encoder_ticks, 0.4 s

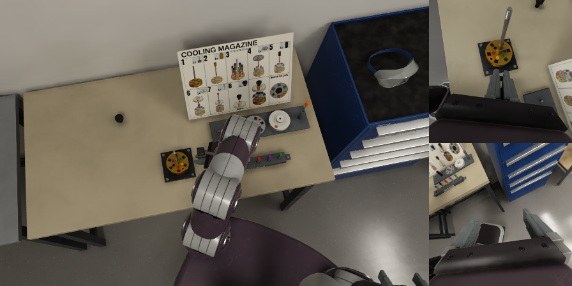R joints 94 23 19 136 57 45 12, 180 -364 249, 61 30 -73, 33 -94 -10, 94. L joints 2 26 65 85 -77 39 -4, 312 333 100, -12 60 -79, 98 21 1, 9. Torso joints 865. Base. Camera -31 126 1396, 31 13 -94, 40 -92 0
3118,2305,2263,3590,2700,2556,2188,94,2074,2340,2792,3020,1176,2488,2000,9,865,0,0,2048

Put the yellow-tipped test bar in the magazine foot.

3118,2305,2263,3590,2701,2555,2187,94,2220,2257,2874,3041,946,2452,2005,0,865,0,0,2048
